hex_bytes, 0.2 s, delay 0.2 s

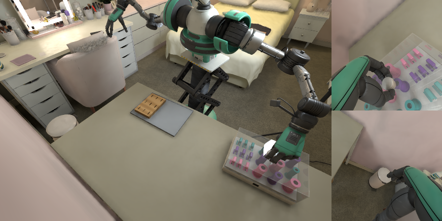R -315 413 1091, 0 100 0, -78 0 -63, 96, tips 15 -12 123, 21 106 124, 4 106 125, -13 107 122, -28 104 102. L 409 588 312, 2 100 7, 60 -6 80, 19, tips 15 -29 124, 24 -64 125, 6 -61 125, -10 -43 56, -22 -42 50. Base. Camera 719, -1 73 69, 100 2 0

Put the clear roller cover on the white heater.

800800800800800800000800800800800800800800800800800800800800800800800800800800800800CA57F987081A8077C08118017C0816800800800800800800800800800
